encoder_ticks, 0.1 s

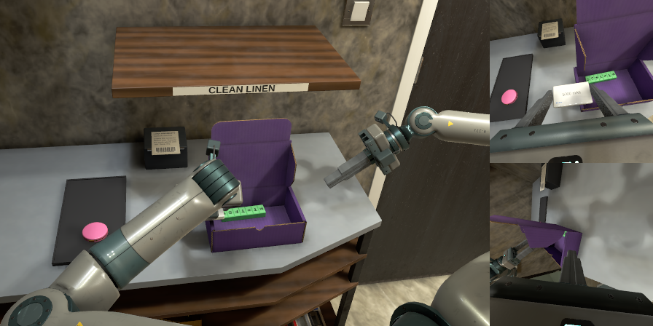R joints 80 55 -87 103 -61 41 -138, 632 -132 108, 16 79 -59, -11 -57 -81, 0. L joints 68 49 -66 125 49 -81 55, 654 201 115, 62 -17 -77, -26 -96 0, 95. Torso joints 664. Base. Camera -90 502 827, 71 -38 -59, -43 -90 6
2954,2668,1052,3225,1358,2518,481,0,2824,2611,1297,3469,2608,1132,2674,95,664,0,0,2048

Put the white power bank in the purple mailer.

2953,2669,1052,3226,1358,2516,480,0,2837,2524,1268,3502,2565,1051,2764,92,666,0,0,2048
